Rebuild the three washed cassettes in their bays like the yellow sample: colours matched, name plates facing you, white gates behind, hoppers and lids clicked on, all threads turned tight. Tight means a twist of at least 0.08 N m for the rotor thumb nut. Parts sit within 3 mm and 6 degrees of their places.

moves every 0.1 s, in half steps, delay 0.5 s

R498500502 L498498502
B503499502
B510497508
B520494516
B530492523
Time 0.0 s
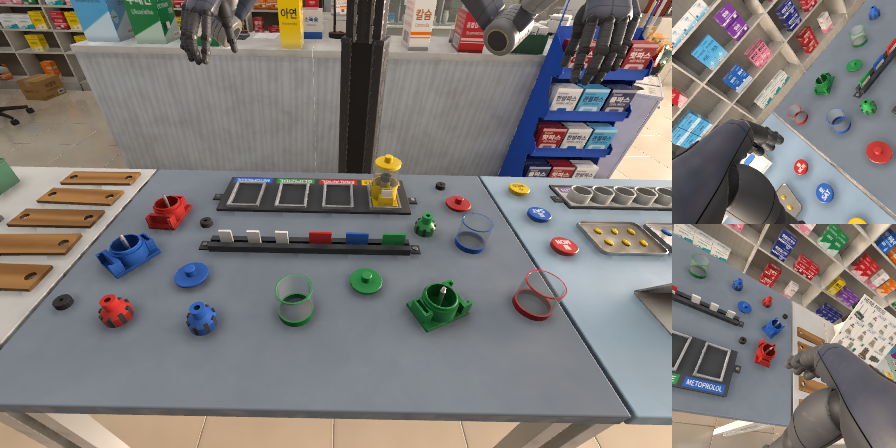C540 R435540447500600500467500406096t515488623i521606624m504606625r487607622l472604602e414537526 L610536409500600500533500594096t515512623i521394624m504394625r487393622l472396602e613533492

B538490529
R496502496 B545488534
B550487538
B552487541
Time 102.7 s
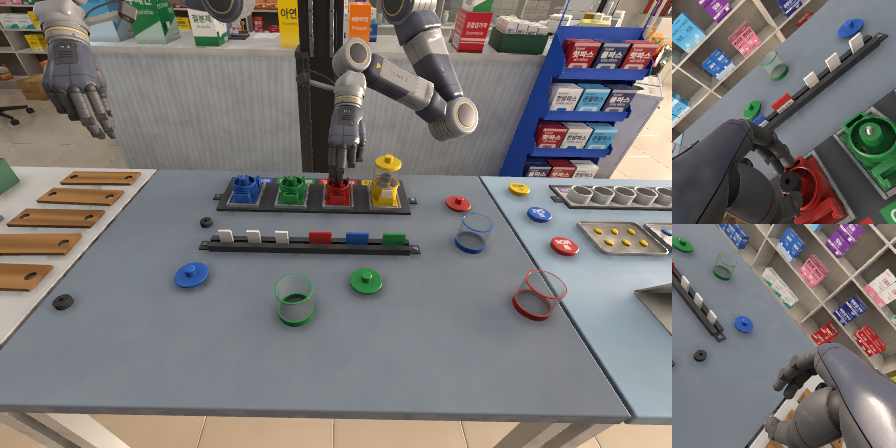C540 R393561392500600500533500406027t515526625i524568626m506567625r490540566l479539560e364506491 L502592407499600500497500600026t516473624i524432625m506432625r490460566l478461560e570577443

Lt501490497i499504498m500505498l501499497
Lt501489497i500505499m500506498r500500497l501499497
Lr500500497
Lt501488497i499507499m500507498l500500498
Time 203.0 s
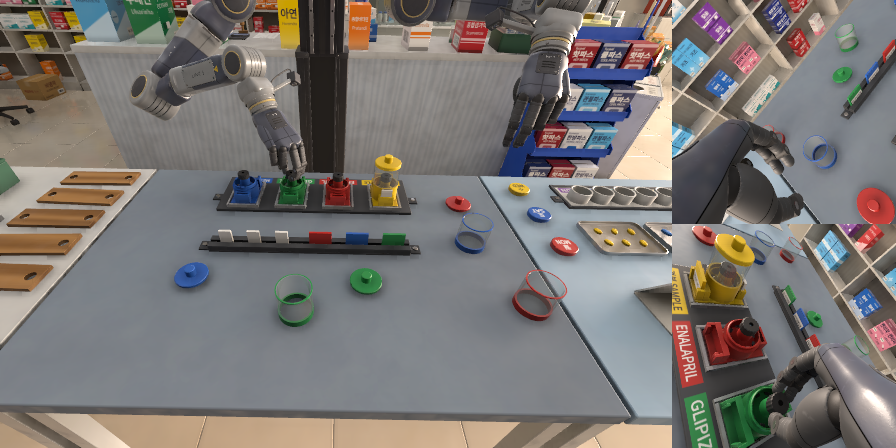C540 R475593407501600500549500413017t514531624i524564625m506562624r490542556l478542551e393571453 L583561390500600500535500594029t515475625i523431626m506431625r490460566l479461560e617520487

Rt500498500i500501500m501502500r500499500
R498498502500498500500t500497500i500502500m500503500
R498498502500476500500t500496500i500504500m500504500
R498498502500444500500t500497500i500503500e436472508
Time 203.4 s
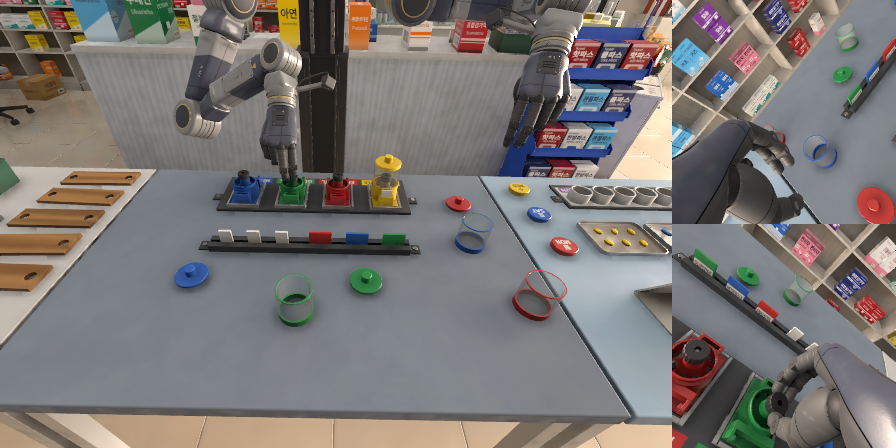C540 R475593407501600500494500400017t515531624i524564625m506562624r490543556l478542551e412582452 L584561390500600500535500594029t515475625i523431626m506431625r490460566l479461560e617520487

R498500502500418500500m500502500r500500502l500499501
R496500504500402500500t500498500i500501500m500502500r500500504l500498504
R496500504500396500500r500499503l501497504
R496500502500394500500r500499506l501499505
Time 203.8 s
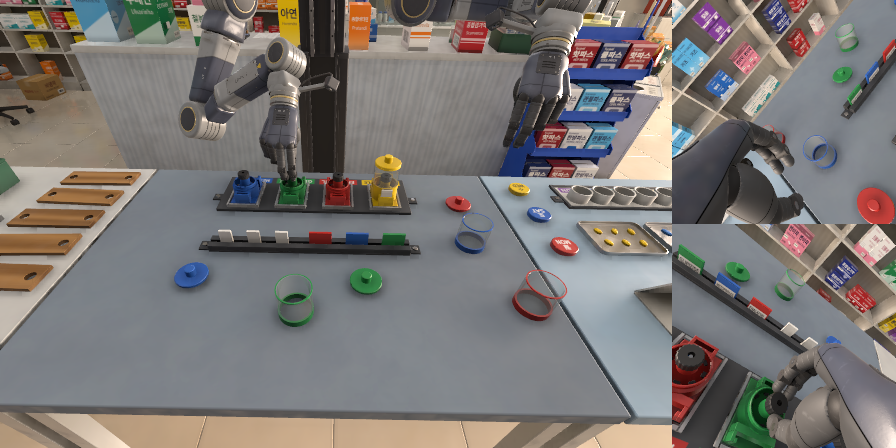C540 R475592407501600500499500400024t514527624i524567625m507566625r490542556l478542551e411582453 L584561390499600500535500594029t515475625i523431626m506431625r490460566l479461560e617520487

R498498500500396498500t501499501m500501501
R498498498502398498500r500500504l500500503
R500496498500398498500r500500502
R500496498500396498500r500500502l500500502
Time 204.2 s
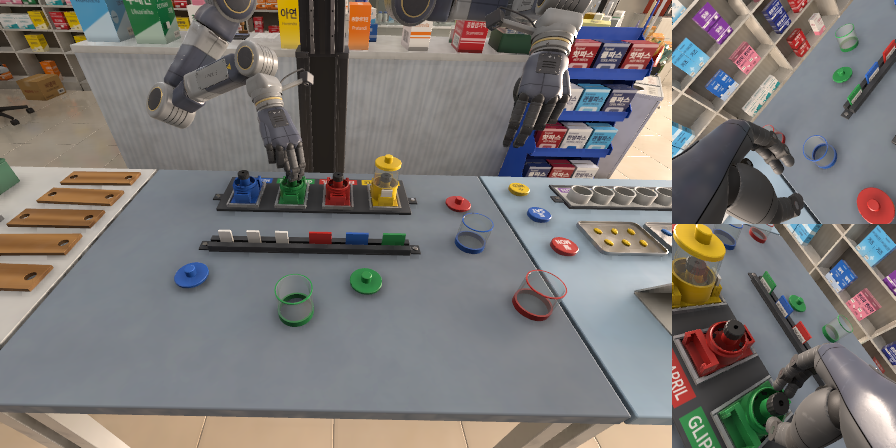C540 R475593408499600500564501423029t514525624i524569625m507569625r490541559l478540554e390569453 L583561390500600500535500594029t515475625i523431626m506431625r490460566l479461560e617520487

R500498500500394498500
R500498500500392498500l501500501
R500498502500392498500
R500498502500394500500t500502500i500499500m500498500
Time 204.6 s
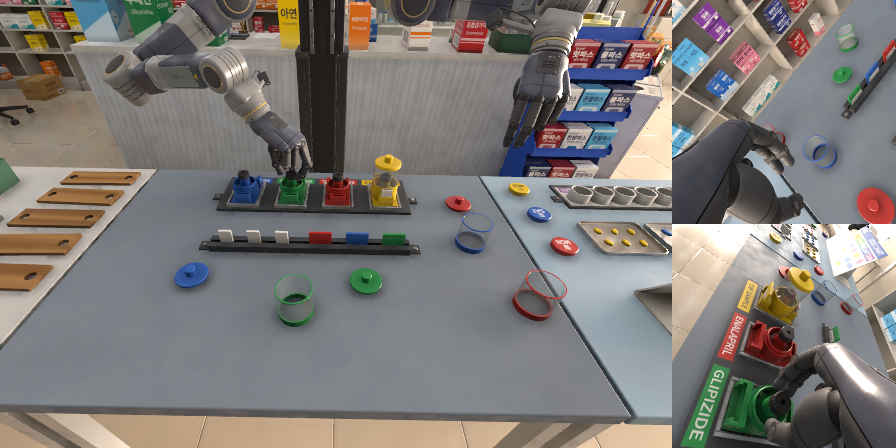C540 R475593407499600500600501491031t515524625i524569625m507570626r490541564l478539558e381552442 L583561390500600500535500594029t515475625i523431626m506431625r490460566l479461560e617520487

R500500502500406500500t500504499m499498499e570468432
R502500502500422500500t501510498i499496499m499495498r500500498l500500499
R500500502500450500500t500505500i500495500m500495500r500500501l500500501
R498500502500480500500t500500501r500500501l500500501
